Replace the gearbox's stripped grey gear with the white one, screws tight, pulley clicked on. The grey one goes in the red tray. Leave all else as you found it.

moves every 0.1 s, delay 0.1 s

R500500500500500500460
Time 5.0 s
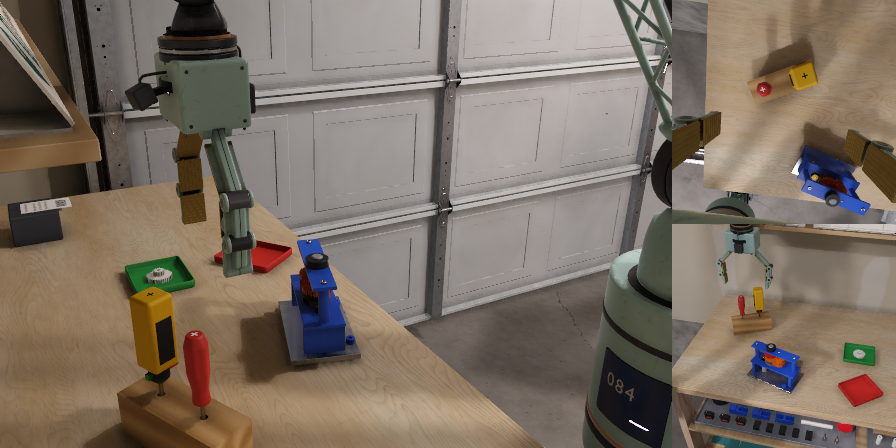C523 R460588440500600500456500590176e556436456

R499500501499499501460
R497500503498496503460
R494501505495493505460
R490501507493489507460
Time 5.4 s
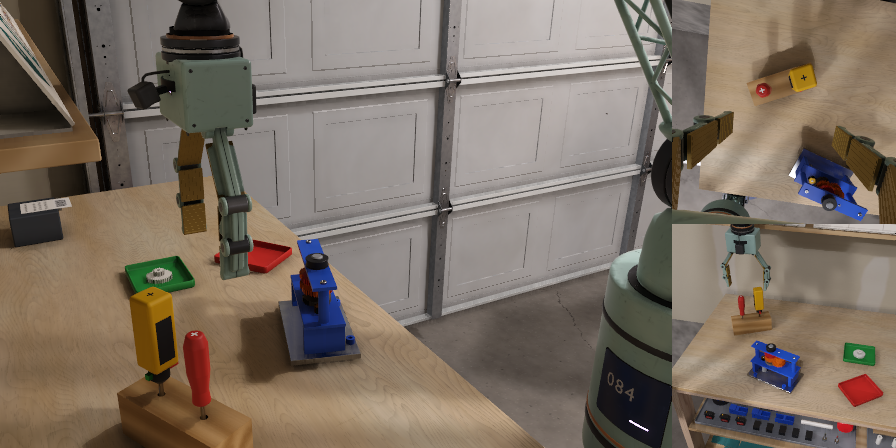C523 R459588441497600498452501588141e556436457

R488501509492487509460
R489502508491487510460
R489503507491487511462
R490504506491487510500
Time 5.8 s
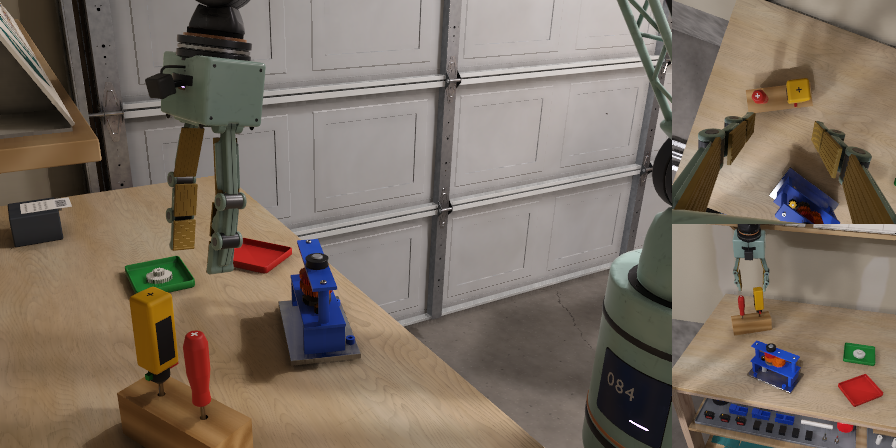C523 R454589444486598485436503577084e559434463

R491504504491488510500
R491505504492489509500
R493504503493490508500
R495504502495493506500
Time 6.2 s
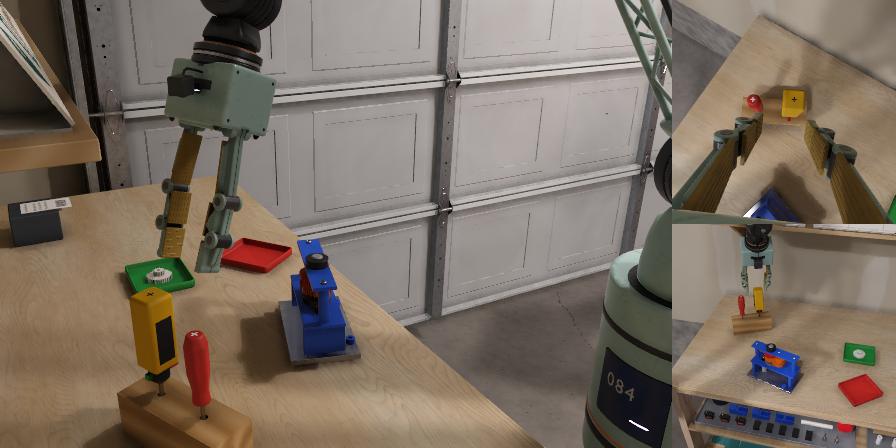C523 R450591446477593471423501564067e558434470

R492510501497496504500
R486521499
R485526497499500500500
R490523495
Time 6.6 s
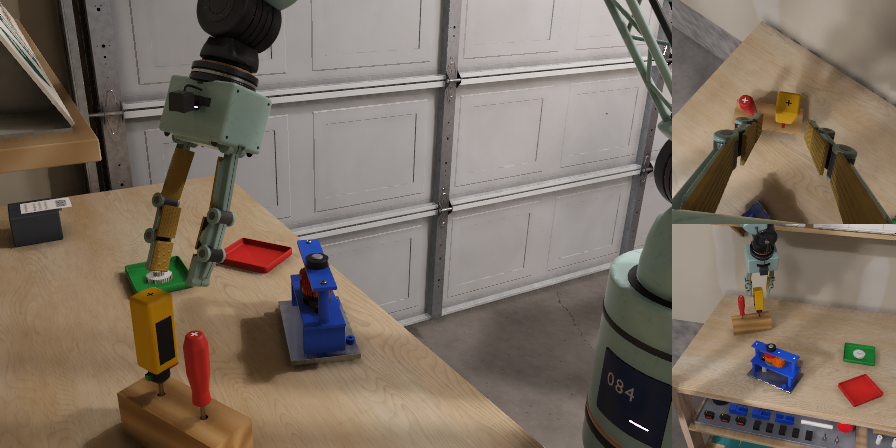C523 R446597446475591466419500559067e553437472

R495514495
hold
hold
hold
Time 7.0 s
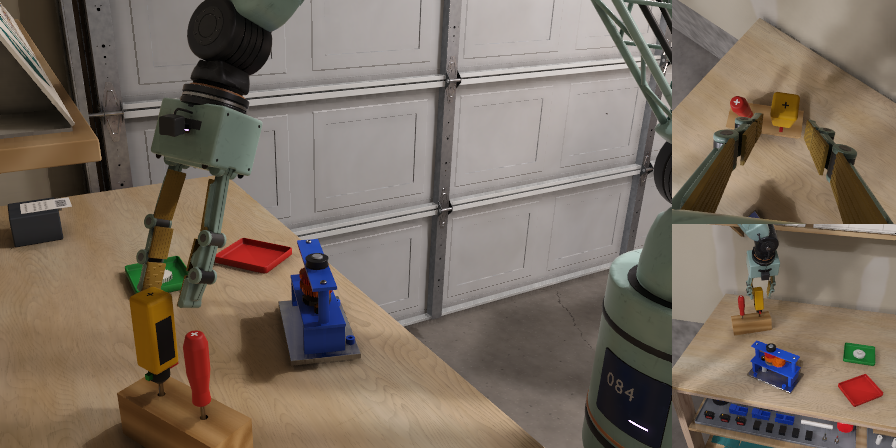C523 R444602445475591466420501559067e547441472

R499501500
R498506497
R497513494
R494525489500501500500
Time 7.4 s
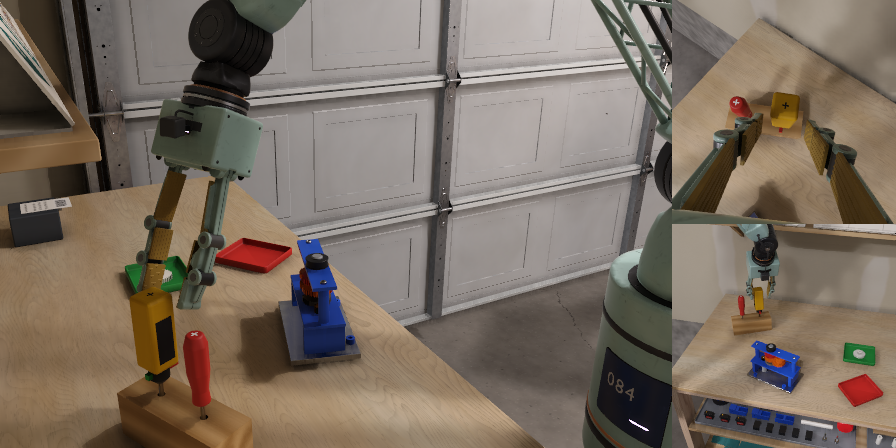C523 R443604444475591466420500560067e546442472

R492532487
R492531488
R494525490
R496517493
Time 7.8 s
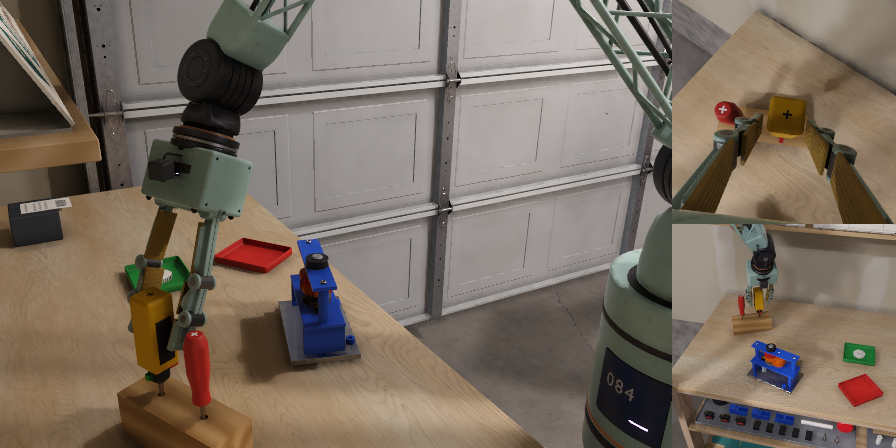C523 R440615440475591466420501560067e537448469

R497513495
R498506498
hold
hold
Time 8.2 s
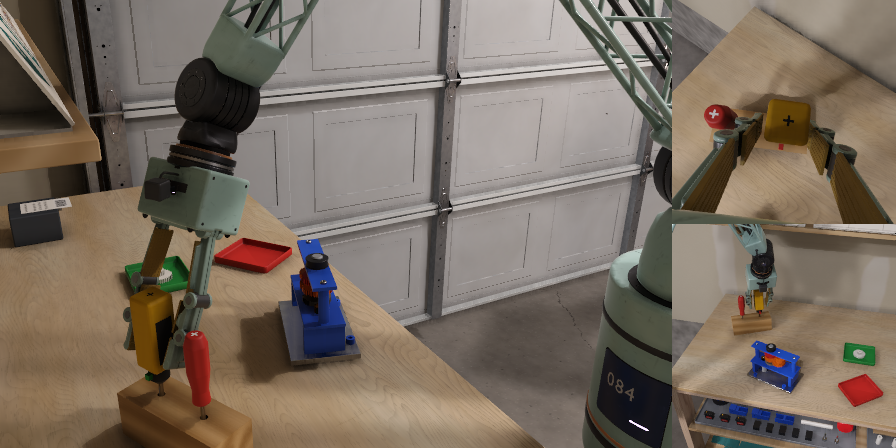C523 R439621437475591466420500560067e533452468

R500499500500500500460
R500500500500500500460
R500500500500500500460
hold
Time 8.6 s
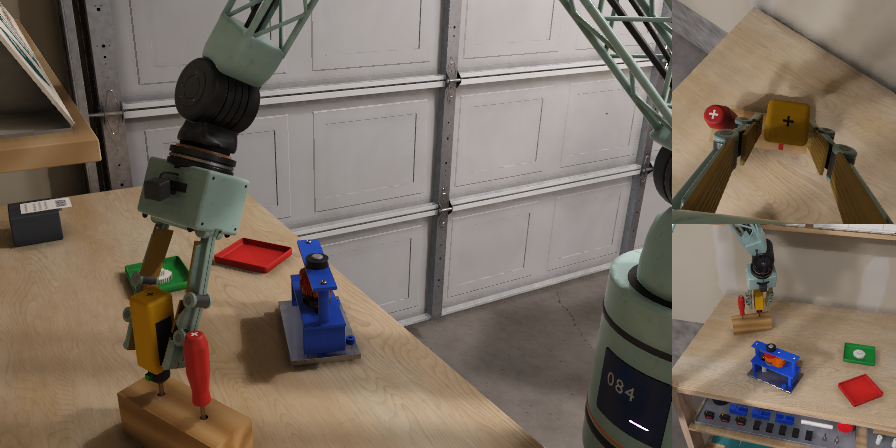C523 R439621437475591466420500560064e533452468

R500500500500500500460
R500500500500500500460
R500500500500500500490
R500500500500500500490
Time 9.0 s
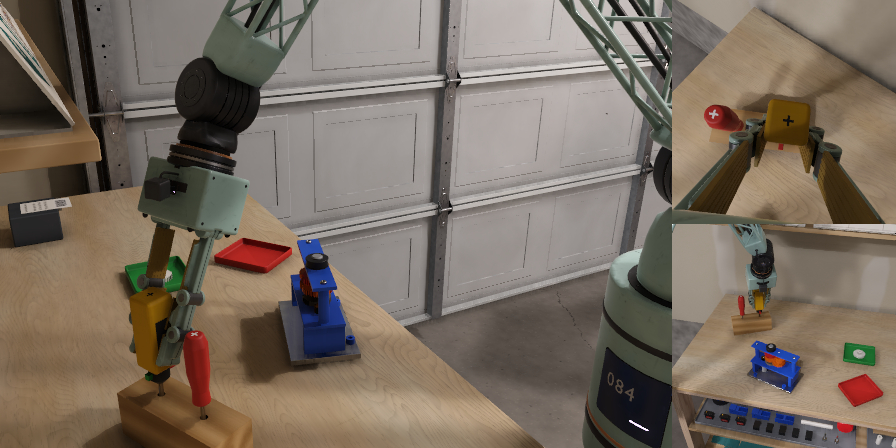C523 R439621437475591466420500560041e533452468

R500500500500500500490
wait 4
R500492500
R500483500
R500467500
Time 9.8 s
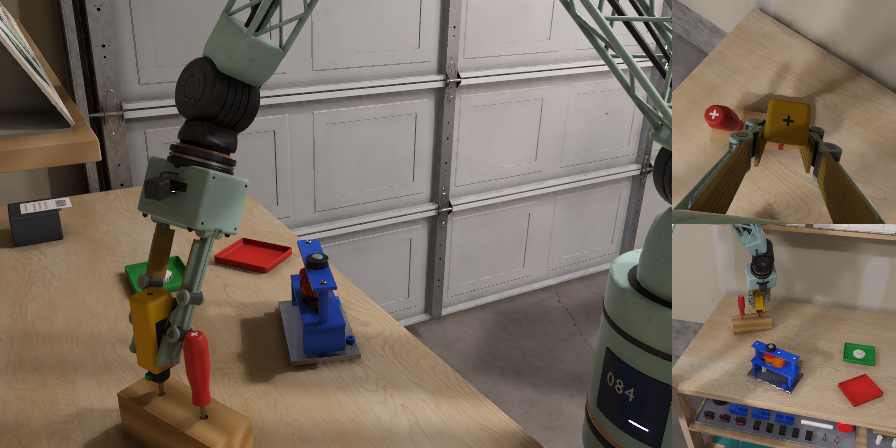C523 R439621437475591466420500560041e534451468

R501456501
R503450504500499500500
R505450508500497500500
R511455517500493499500
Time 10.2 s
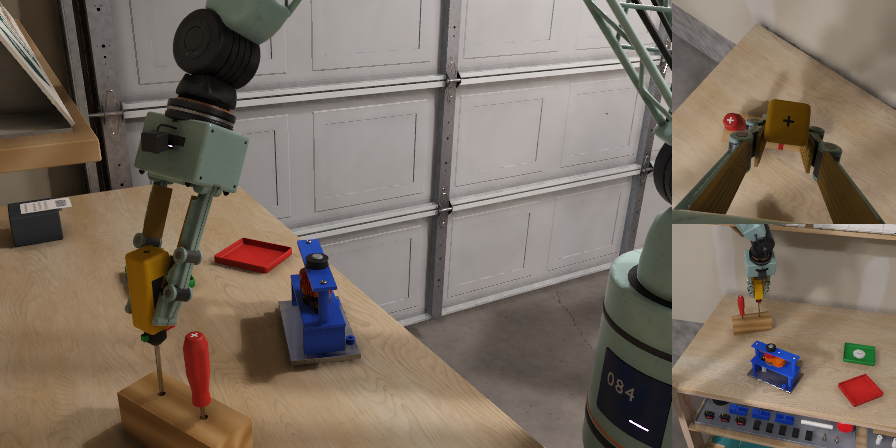C523 R439603438474590466420500560041e544443468

R518460526499490499500
R523464530498489499500
R524468529499490499500
R521478522500491499500
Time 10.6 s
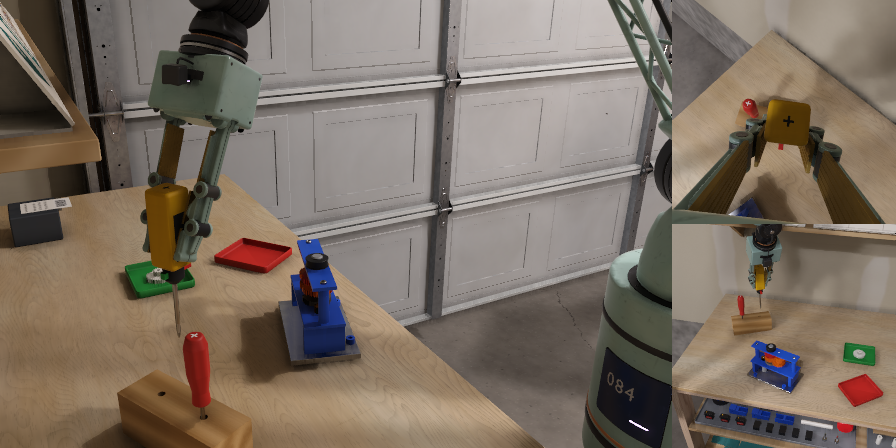C523 R446585448478590463413500550041e557435474

R520488516501492498500
R525494514501489498500
R535496516500485499500
R542498519499483499500
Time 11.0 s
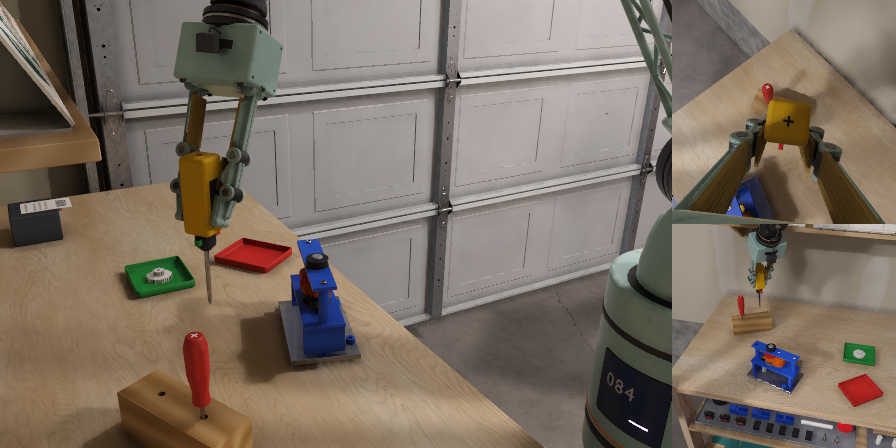C523 R455579455483590461408500540041e564431478

R547499520500482499500
R549500521501481498500
R550500521501481498500
R548500520501481497500
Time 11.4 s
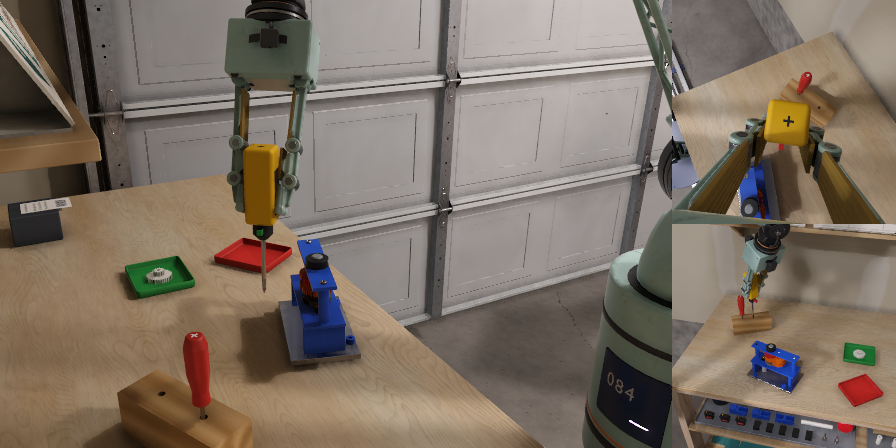C523 R476578463493590457401498512041e572428483

R546500519501482497500
R536500515501486497500
R524500510501490498500
R511500504
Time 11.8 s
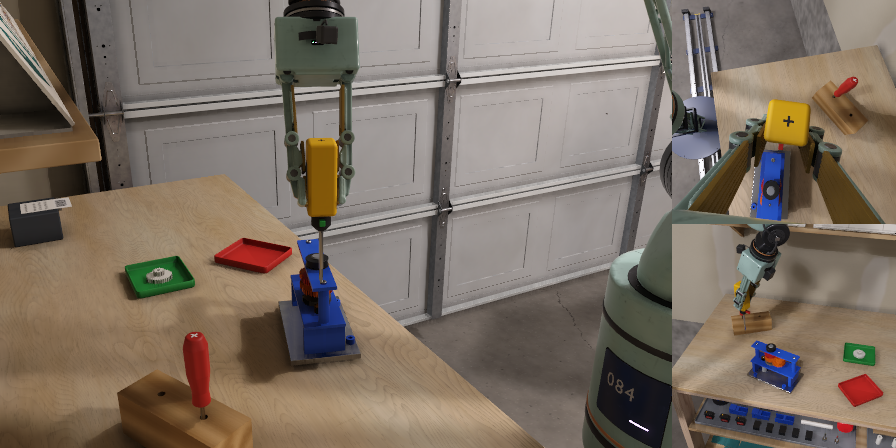C523 R494578470503590457401499490041e579425485

hold
hold
hold
R500507500
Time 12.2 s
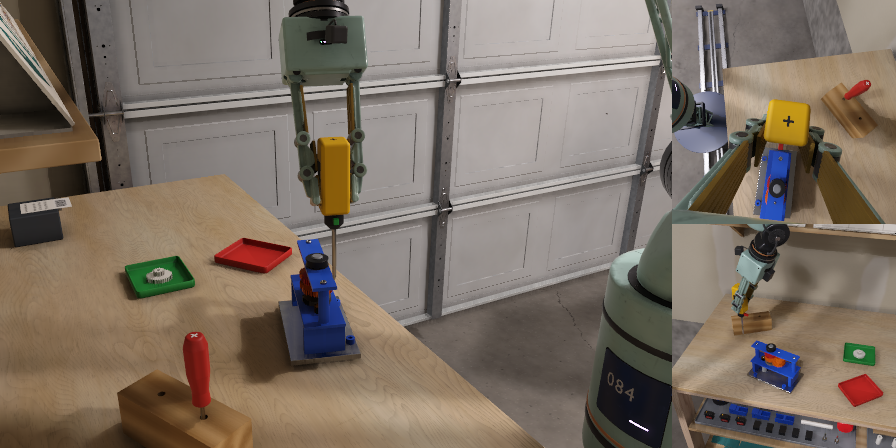C523 R498579472507591459401501484041e579425485

R499516500
R498528500
R498537501
R498544501
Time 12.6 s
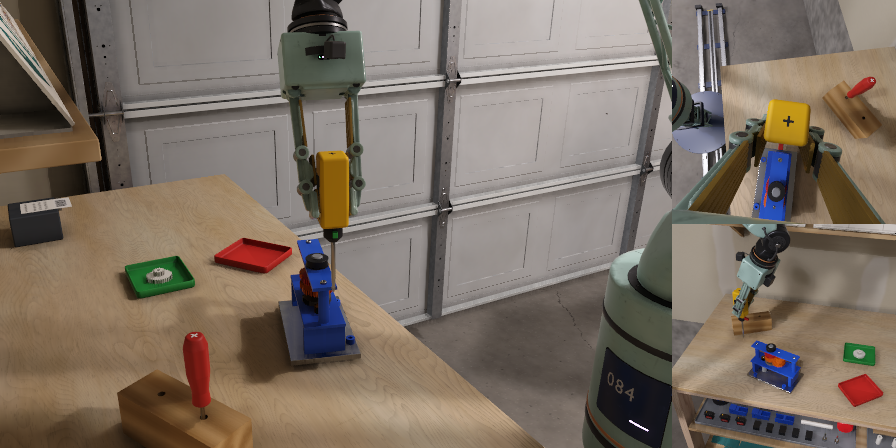C523 R498584472507591458401501484041e574427486

R497545500
R498543501502501501500
R499539501
R498526505
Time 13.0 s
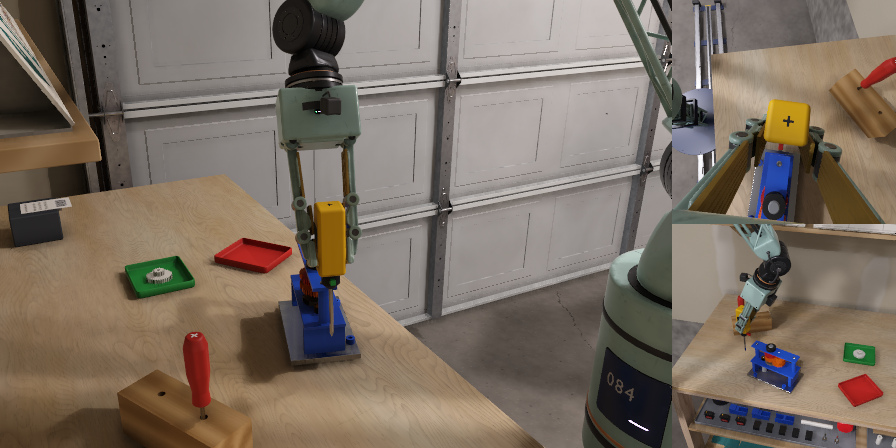C523 R497605472508590458401501484041e559435490

R497514509
R499504511
R498501510
R499499507
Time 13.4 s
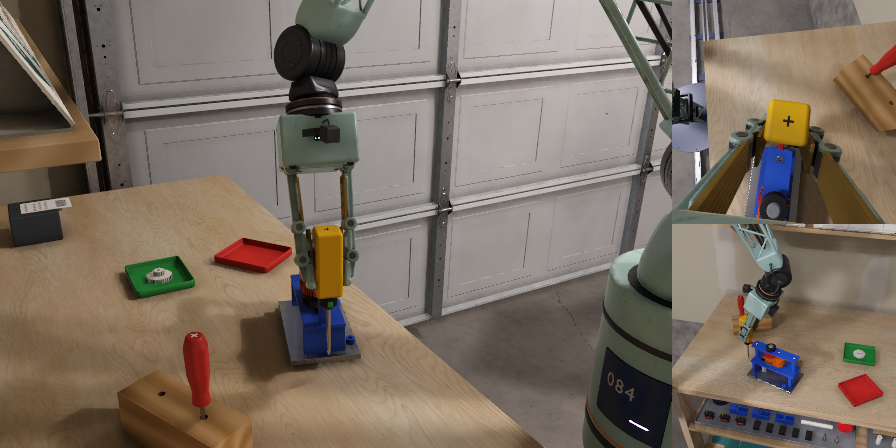C523 R496614475507591459401501484041e554439493

R500499503501500500500
hold
R500499499
hold
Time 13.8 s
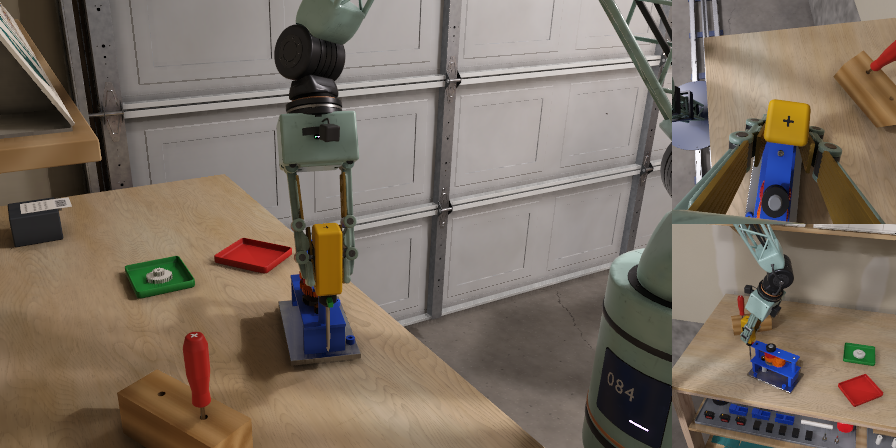C523 R496614477507591459401500484041e554439493

hold
R501497495
R502493490
R502480491
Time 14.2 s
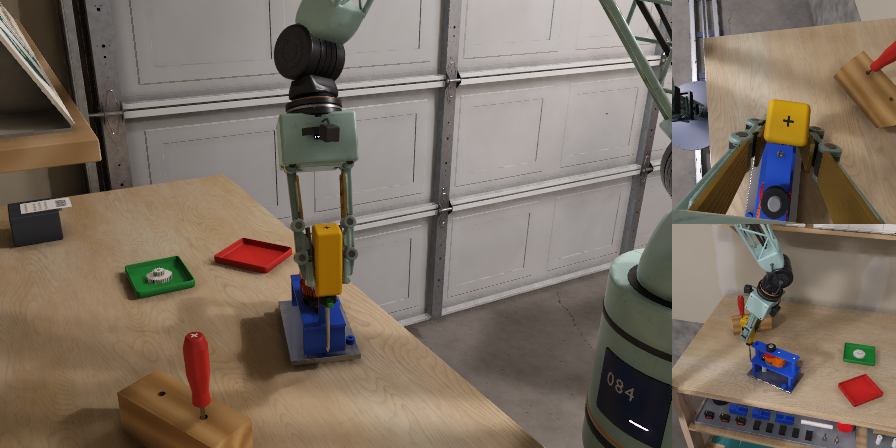C523 R496614476507591459401501484041e554439493

R501466497
R501456500
R500452500
R499450500
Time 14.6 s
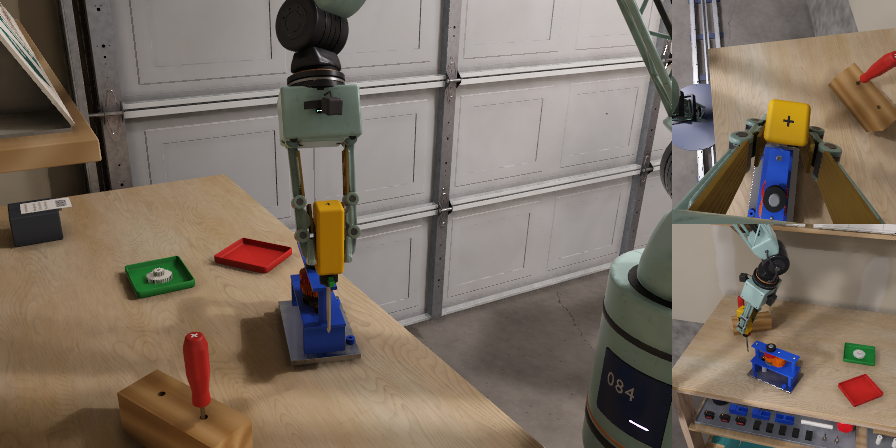C523 R496601473506592460401500485041e564432489

R499452501
R498463509
R496477518
R494493527
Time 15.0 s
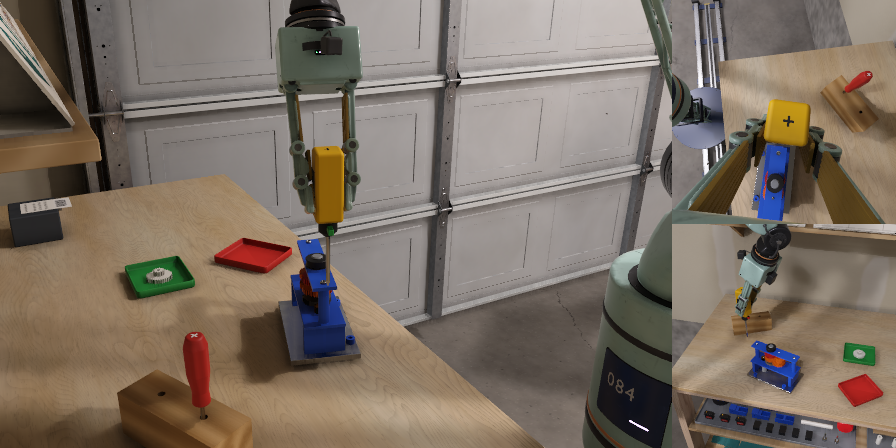C523 R496581475506592461401500484041e577426486

R494505529498500500500
R495513520499500500500
R498514508
R499509501
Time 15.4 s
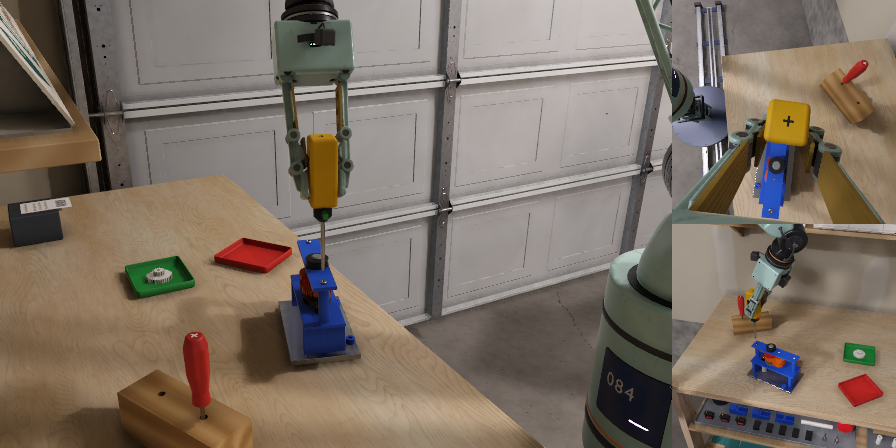C523 R494582486507590457401500484041e573428492

R501502500
hold
hold
R500503500
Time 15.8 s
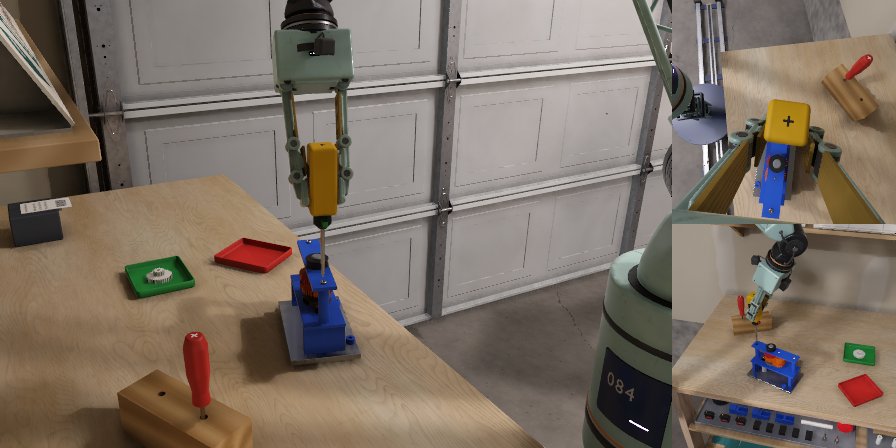C523 R494584486506591459401500484041e572429492

R500507500
R500508500
R501506500
hold
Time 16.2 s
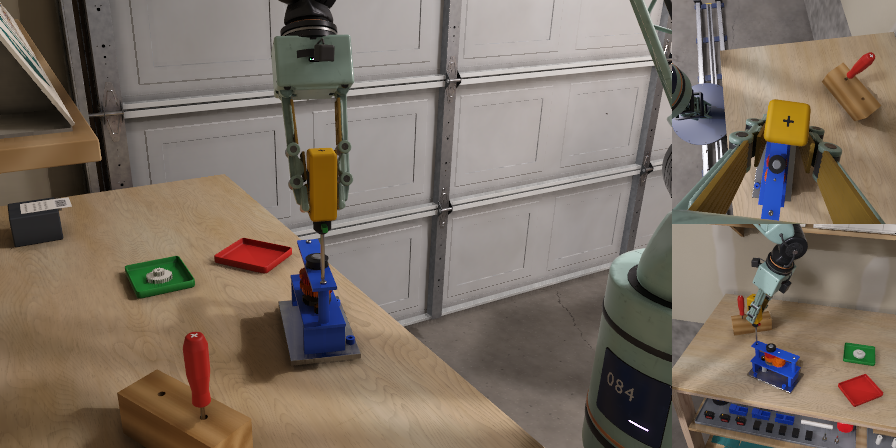C523 R494587486507591459401500484041e571430493

hold
hold
hold
hold
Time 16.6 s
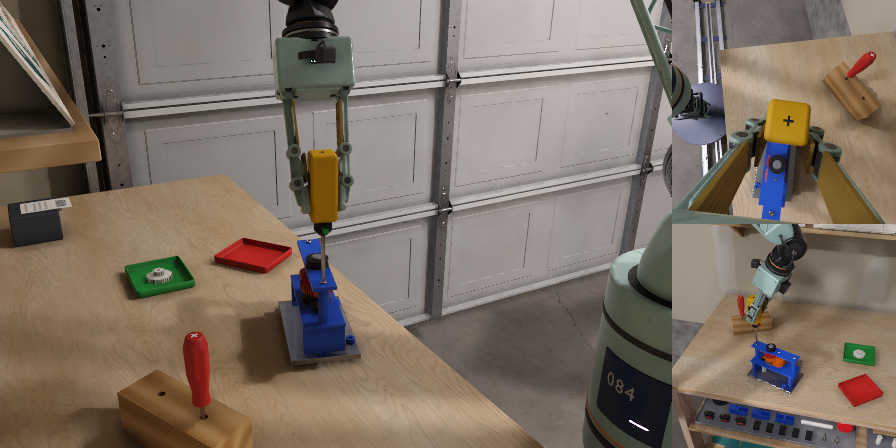C523 R494587486506591459401500484041e571430493

hold
hold
R500503500
R500504500
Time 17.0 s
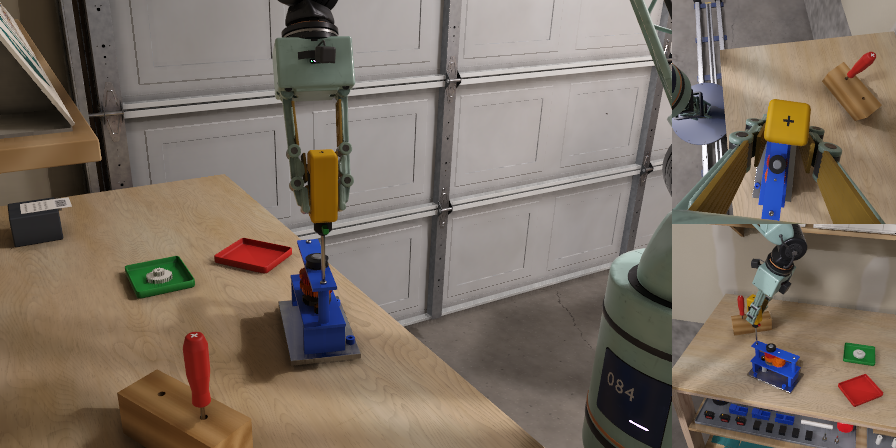C523 R494587486507591459401500484041e571430493

hold
hold
R500505499
hold
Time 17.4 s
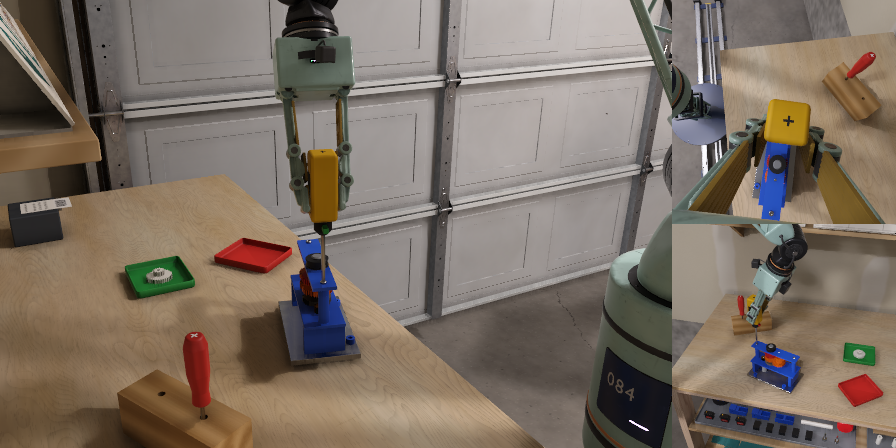C523 R494587486506591458401500484041e570430493

hold
hold
R500505499
hold
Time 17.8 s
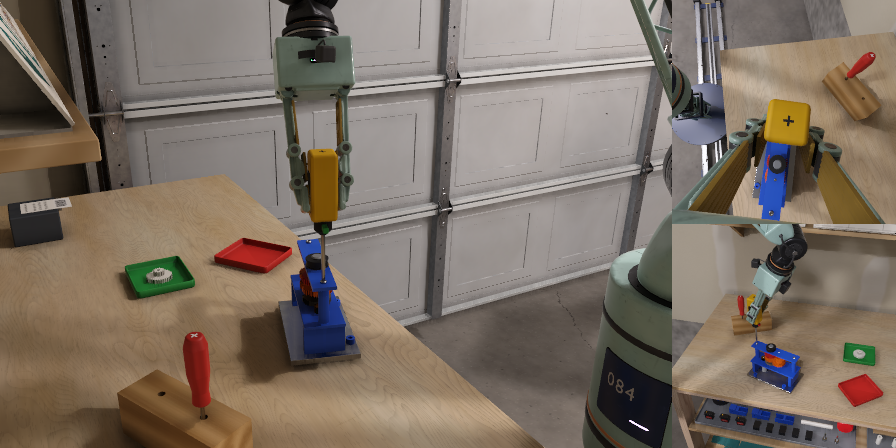C523 R494587486506591459401500484041e571430493

R500505499
hold
hold
hold
